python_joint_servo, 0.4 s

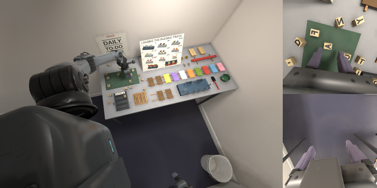R joints -23 14 -13 121 53 -99 -36, 275 -280 1001, 0 0 -100, 0 -100 0, 94. L joints -4 50 -6 51 -48 -14 -146, 308 625 859, 19 -3 -98, -14 -99 0, 46. Torso joints 676. Base. Head 66 69. Camera 183 51 1783, 15 33 -93, 91 -41 0
right.servo_j([-0.398, 0.237, -0.224, 2.108, 0.933, -1.728, -0.627])
right.gripper.move(0.094)
left.servo_j([-0.073, 0.875, -0.113, 0.882, -0.846, -0.245, -2.545])
left.gripper.move(0.046)
torso.move(0.676)
base.move(0.000, 0.000, 0.000)
head.move(1.150, 1.199)

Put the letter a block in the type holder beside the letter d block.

right.servo_j([-0.398, 0.237, -0.224, 2.108, 0.933, -1.728, -0.628])
left.servo_j([-0.034, 0.872, -0.129, 0.825, -0.838, -0.223, -2.574])
